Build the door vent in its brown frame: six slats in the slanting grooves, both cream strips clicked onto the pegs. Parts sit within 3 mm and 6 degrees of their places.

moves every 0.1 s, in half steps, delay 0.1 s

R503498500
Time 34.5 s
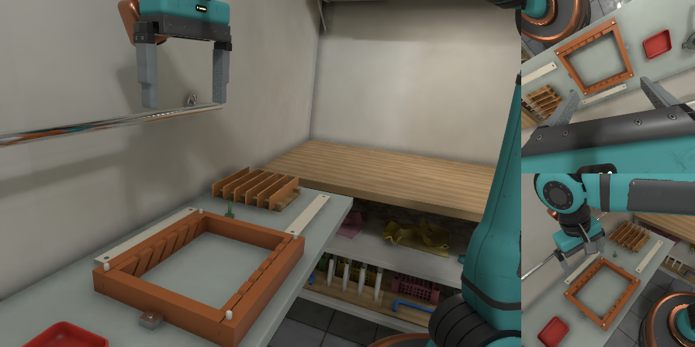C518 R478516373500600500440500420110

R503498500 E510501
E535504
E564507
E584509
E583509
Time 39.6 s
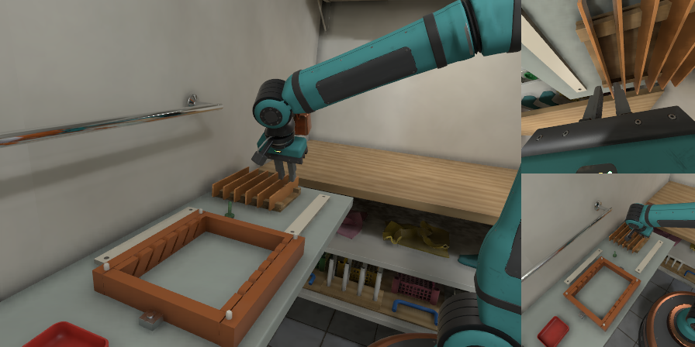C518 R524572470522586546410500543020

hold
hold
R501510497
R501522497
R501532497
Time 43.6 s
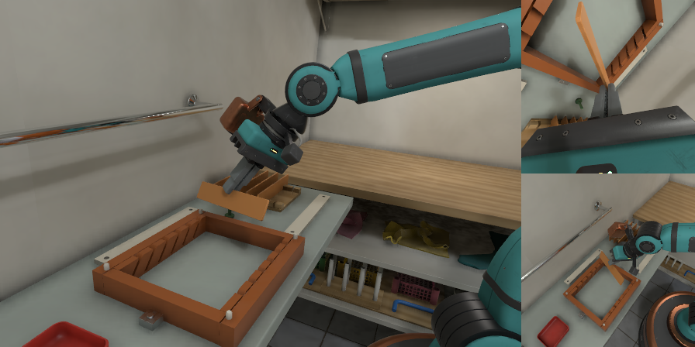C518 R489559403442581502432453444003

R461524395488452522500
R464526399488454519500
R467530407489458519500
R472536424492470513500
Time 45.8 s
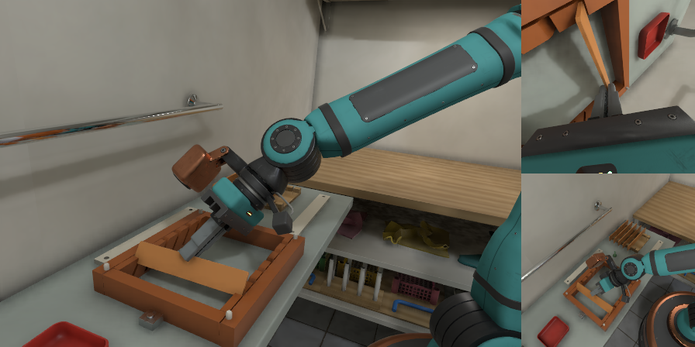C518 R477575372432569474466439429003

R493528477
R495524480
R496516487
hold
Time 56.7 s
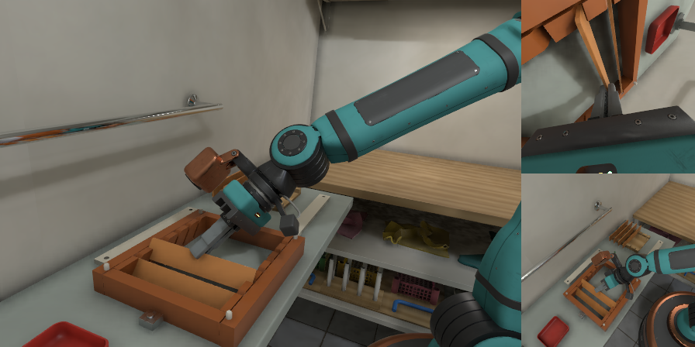C518 R479577378431568475466439429003

R496516487
hold
hold
R502498499
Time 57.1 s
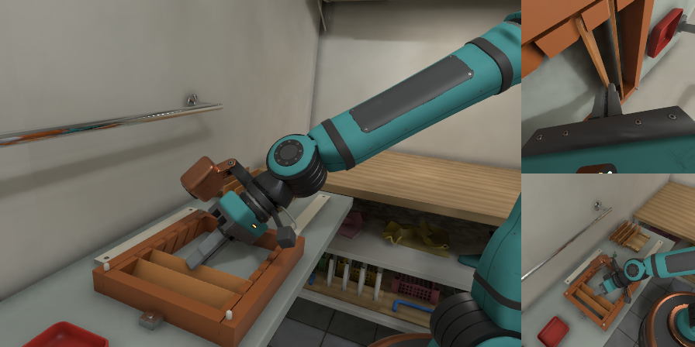C518 R479580375431568475466439429003

hold
hold
R502498499500500500517
hold
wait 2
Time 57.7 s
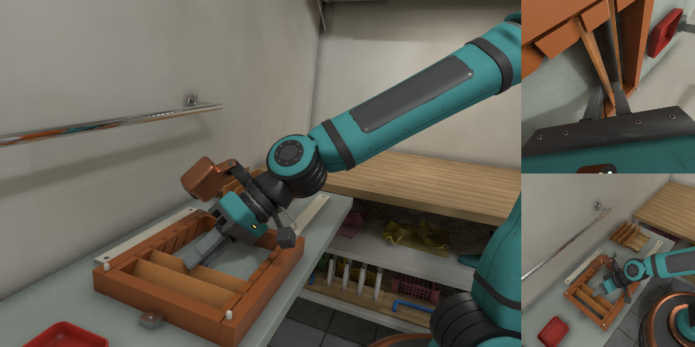C518 R479580375431568475466439429020

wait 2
R507484510
R513468523500502500500
R522452551503510496500
R528446576503518492500
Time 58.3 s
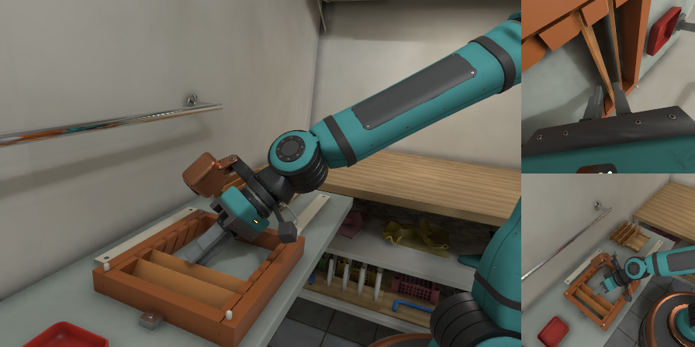C518 R479578377431568475465439429020

R530458597507530487500
R529472605507538483500
R527486607509544480500
R526492608510548479500
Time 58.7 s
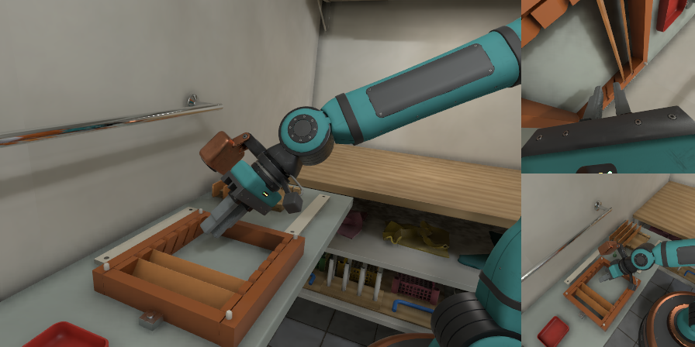C518 R483572390432572485454442433020

R528494608509548480500
R527494609509548478500
R529494609509548478500
R530494606510548478500
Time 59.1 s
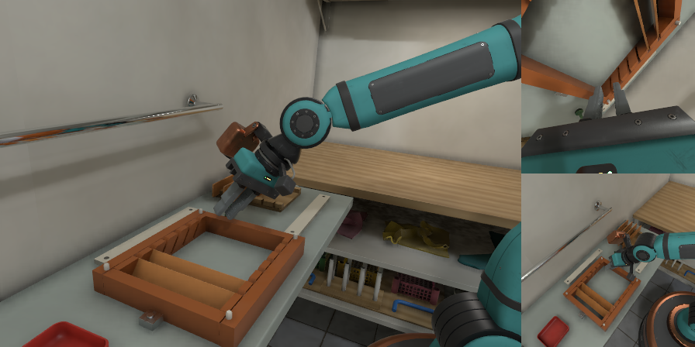C518 R488571408441580507430453447020

R530492607510550478500
R532492606511548478500
R531492606509548478500
R531492605510548478500
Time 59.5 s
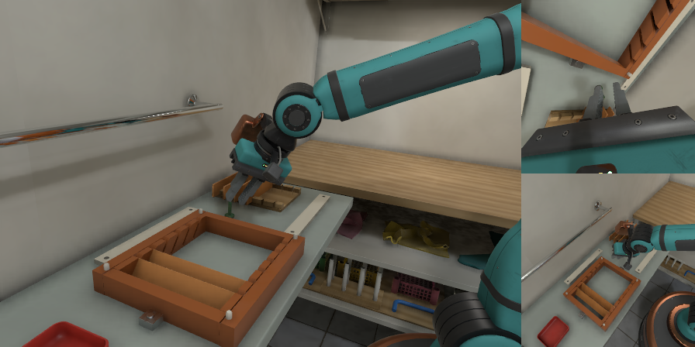C518 R493570425455586524413464466020

R532494605508548477500
R533492603509548477500
R535492602509548477500
R533490602510548477500
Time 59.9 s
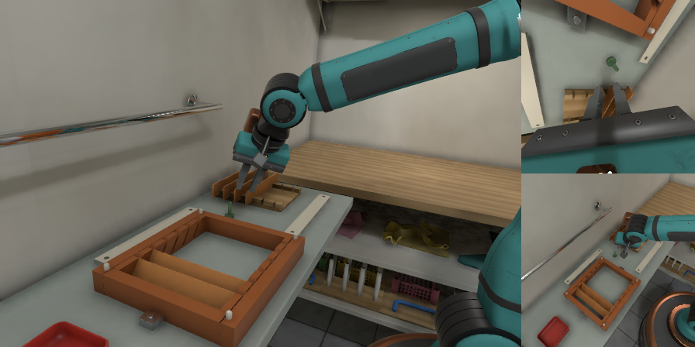C518 R498569442473589537404476488020

R535492602510548477500
R533490601511548478500
R534492599509548478500
R534492597510546479500
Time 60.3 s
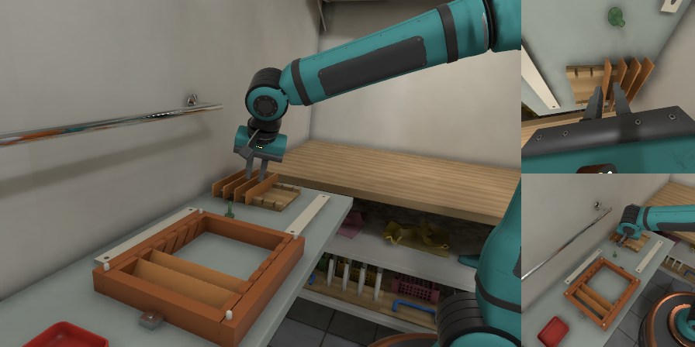C518 R503568458494589545402487513020

R532500594509544478500
R530508585508542480500
R524522568506534484500
R518532545504524488500
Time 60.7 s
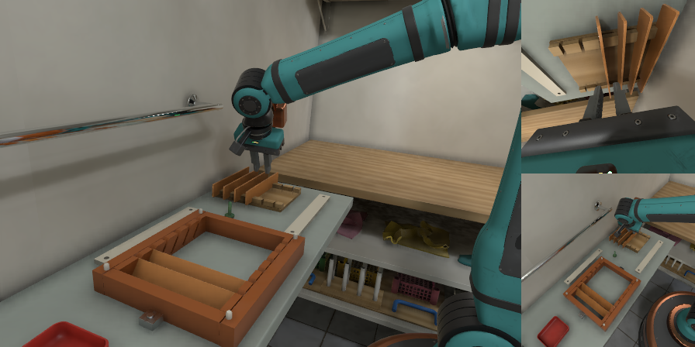C518 R507568473515586548407497536020

R510526524
hold
R504504503
hold
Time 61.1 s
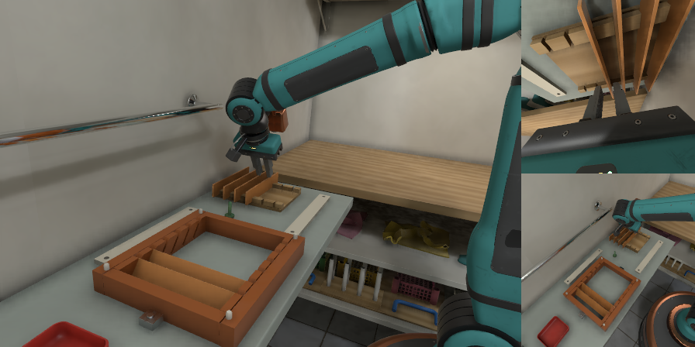C518 R509572477522585548410500543020

hold
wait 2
R502510499
R502520499
R502530499
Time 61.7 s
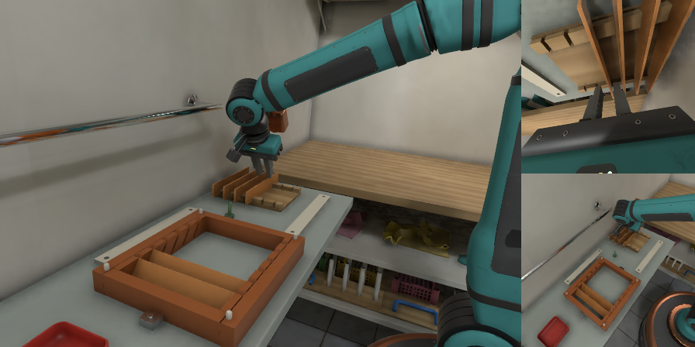C518 R509572477523585548410500543020

R502532499
R502524499
hold
hold
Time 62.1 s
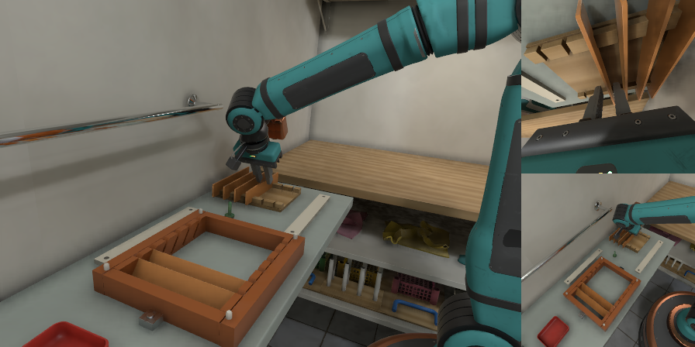C518 R509577477523585548410500543020

R502498499500500500480
hold
hold
hold
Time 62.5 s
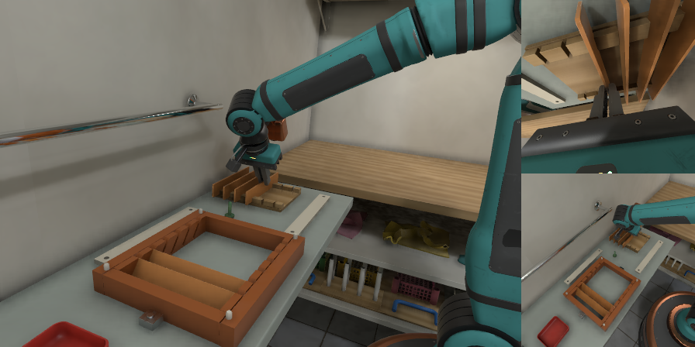C518 R509578477523585548410500543003

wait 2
R502480499
R502458499
R502422499
R500398496501498502500
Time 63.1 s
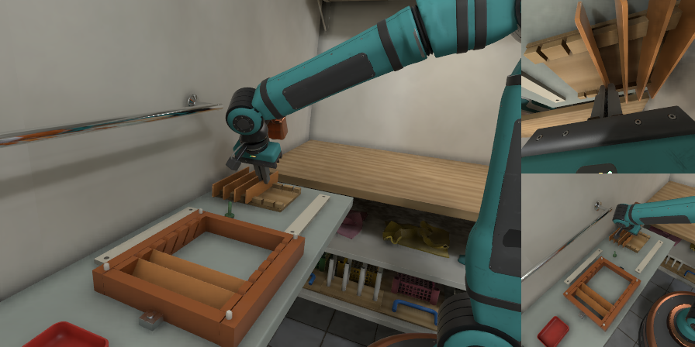C518 R509577477523585548410500543003

R494406478498486505500
R487428459494474512500
R482456440492462517500
R476474430491456521500
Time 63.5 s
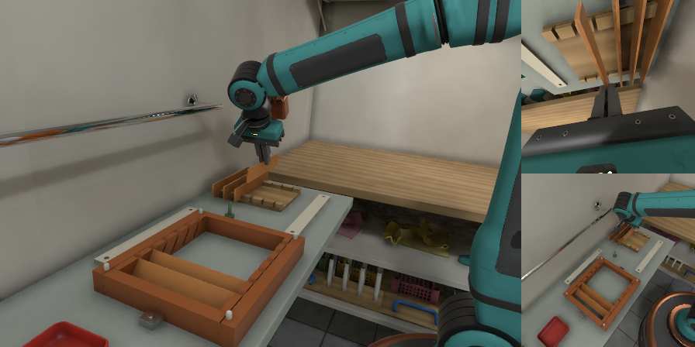C518 R508562475518586548407498538003

R473484423491454522500
R472490416492454523500
R473490414492454522500
R474492411491452522500
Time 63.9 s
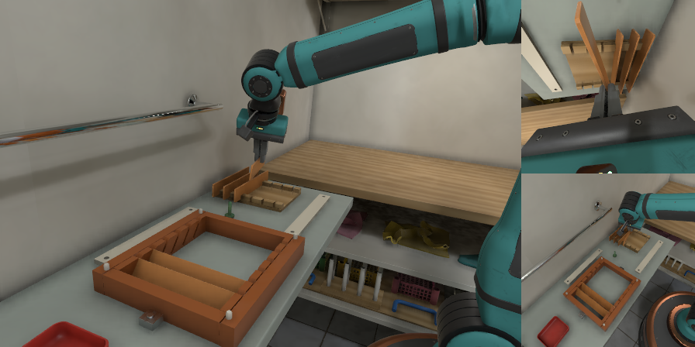C518 R504559463497589546402489515003

R474492410490452523500
R474492409491452522500
R473494409489452522500
R473494407490452523500
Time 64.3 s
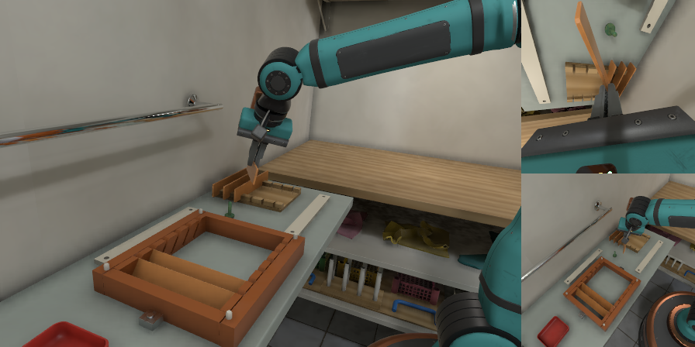C518 R500558449476589538403478490003

R475498407490452523500
R477498404491452522500
R477502403489452522500
R478506404490452522500
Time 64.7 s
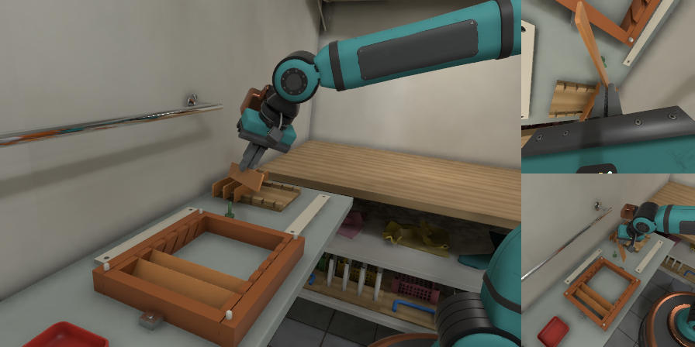C518 R495557435458587525412466467003

R478510402488452521500
R482514402489452521500
R483516402489452521500
R484518402489452522500
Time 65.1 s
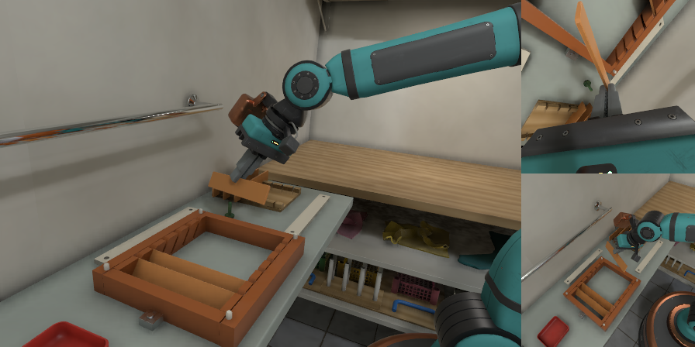C518 R492559420444582508427455448003

R482520402488452521500
R485522403489454520500
R485526406488456519500
R485528413491460517500
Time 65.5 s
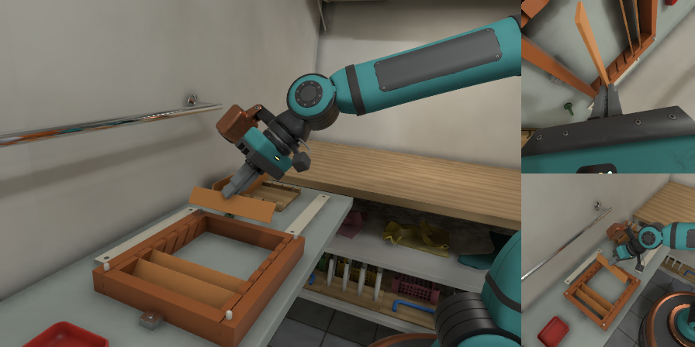C518 R489562404436576487448445434003

R485534428492470513500
R487536447
R492530468
hold
